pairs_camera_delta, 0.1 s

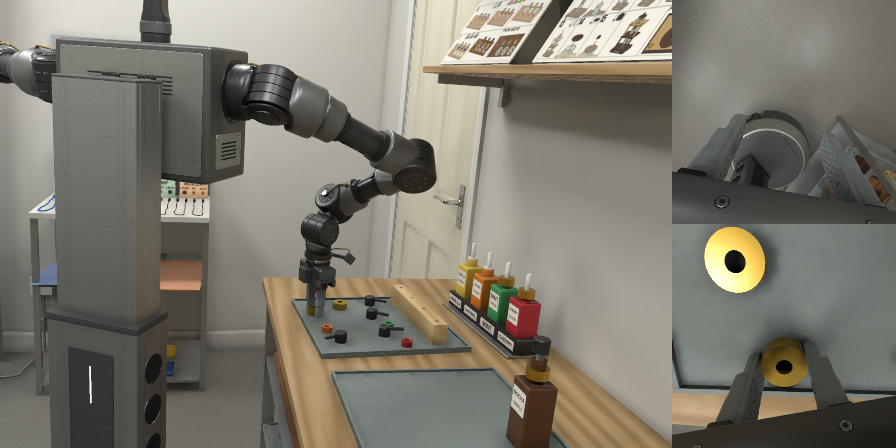R -54 217 1618, -7 97 23, 50 23 -84, 36. L -763 -119 1902, -7 97 23, 88 -5 47, 68. Base. Camera 598, 7 -97 -22

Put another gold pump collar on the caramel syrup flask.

R: position x=+4 y=-7 z=-2 rotation rx=+0.0 ry=-0.7 rz=-0.2 grip=-36 | L: position x=+0 y=+0 z=+0 rotation rx=+0.0 ry=-0.1 rz=-0.1 | base forward=+0 left=+0 turn_left=+0.0
